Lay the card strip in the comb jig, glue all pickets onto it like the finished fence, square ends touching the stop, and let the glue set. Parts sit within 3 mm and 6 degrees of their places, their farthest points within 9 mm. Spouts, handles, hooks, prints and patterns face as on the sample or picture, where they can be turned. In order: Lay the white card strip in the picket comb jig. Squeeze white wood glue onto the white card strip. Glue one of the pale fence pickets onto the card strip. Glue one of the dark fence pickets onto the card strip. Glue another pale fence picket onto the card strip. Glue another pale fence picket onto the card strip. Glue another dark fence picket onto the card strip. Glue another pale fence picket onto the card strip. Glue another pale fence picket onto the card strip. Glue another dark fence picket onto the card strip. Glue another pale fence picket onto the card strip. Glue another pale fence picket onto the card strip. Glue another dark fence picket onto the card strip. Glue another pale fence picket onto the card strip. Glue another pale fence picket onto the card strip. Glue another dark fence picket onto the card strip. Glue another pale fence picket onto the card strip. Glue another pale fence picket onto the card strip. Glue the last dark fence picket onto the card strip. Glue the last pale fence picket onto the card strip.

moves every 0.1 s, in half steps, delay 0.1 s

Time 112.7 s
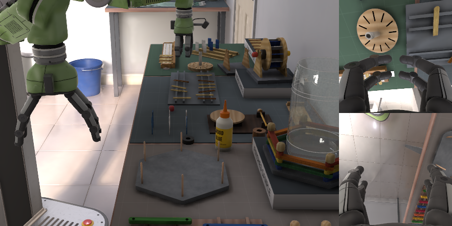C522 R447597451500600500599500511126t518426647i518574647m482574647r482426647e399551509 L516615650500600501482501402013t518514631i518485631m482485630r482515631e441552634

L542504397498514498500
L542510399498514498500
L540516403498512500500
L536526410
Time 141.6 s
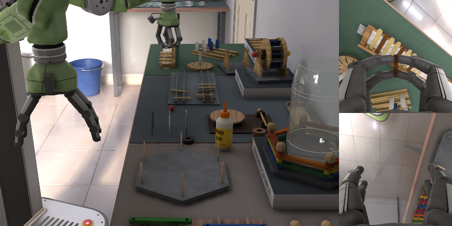C522 R447597451500600500599500511126t518426647i518574647m482574647r482426647e398550509 L498615694500600499463501593005t518511631i518490631m482490631r482511631e438561650

L482512599502562500500
L485514581504534500500
L491516553502514500500
L496512526502504500500
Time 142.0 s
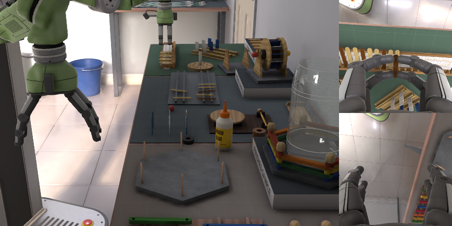C522 R447597451500600500599500511126t518426647i518574647m482574647r482426647e398550509 L495618713499600499500501600005t518511631i518490631m482490631r482511631e441561659

L498506508
hold
Le498518496
Le498520498
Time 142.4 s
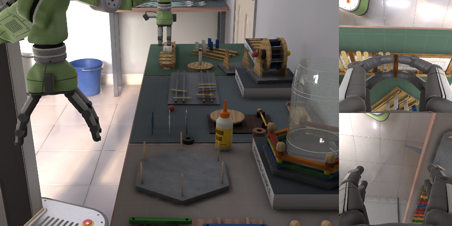C522 R447597451500600500599500511126t518426647i518574647m482574647r482426647e398550509 L495619715499600500501500600005t518511631i518490631m482490631r482511631e442562660

hold
hold
hold
hold
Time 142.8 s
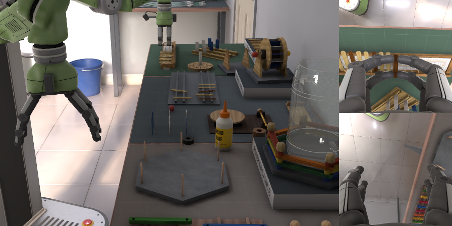C522 R447597451500600500599500511126t518426647i518574647m482574647r482426647e398550509 L495619715500600500501500600005t518511631i518490631m482490631r482511631e442563660

hold
L498498498
hold
L498498498
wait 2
L500514498500502500500
L500528498
L500530498500502500500
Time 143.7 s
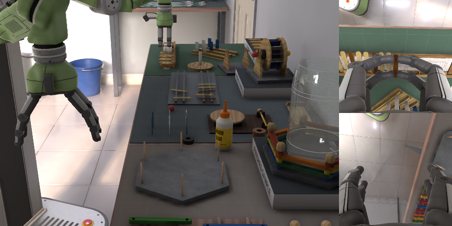C522 R447597451500600500599500511126t518426647i518574647m482574647r482426647e398550509 L495621714499600500502500600005t518511631i518490631m482490631r482511631e442563660

L500520500
L504512500
L506506500
hold
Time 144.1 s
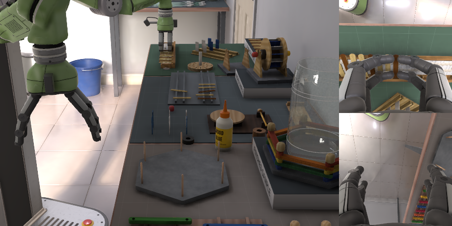C522 R447597451500600500599500511126t518426647i518574647m482574647r482426647e398550509 L496625715499600500502500600005t518511631i518490631m482490631r482511631e442565660

hold
hold
Lt500498498i500503498m500505497r500495497
Lt500499499i500501499m500502499r500498499
Lt500501500i500499500m500499500r500501500
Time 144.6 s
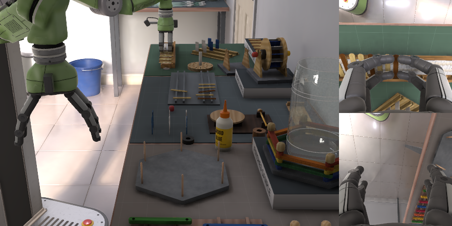C522 R447597451500600500599500511126t518426647i518574647m482574647r482426647e398550509 L496625715499600500502500600005t518511631i518490630m482490630r482511631e442565660

Li500498500m500498500
Lt500502500i500497500m500497500r500502500
Lt500503500i500497500m500496500r500503500
Lt500503500i500497501m500496501r500504501
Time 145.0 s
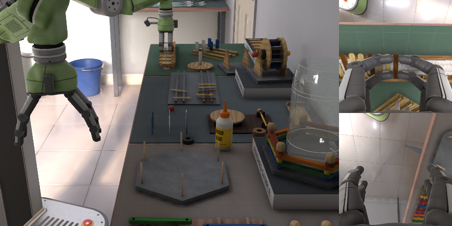C522 R447597451500600500599500511126t518426647i518574647m482574647r482426647e398550509 L496625715499600500502500600009t518513631i518488630m482489630r482512631e442565660

Lr500504501
L500496498m500498501r500504501
L500488498i500498500m500498501
L500478496i500499500m500499500
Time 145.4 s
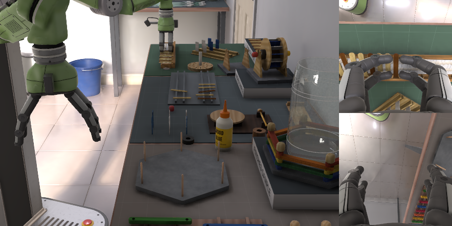C522 R447597451500600500599500511126t518426647i518574647m482574647r482426647e398550509 L496625714499600500502500600013t518515631i518486631m482485631r482516631e442564660

L505462480m500501500
L511452459m500501500r500499500
L520454433r500498499
L527464414
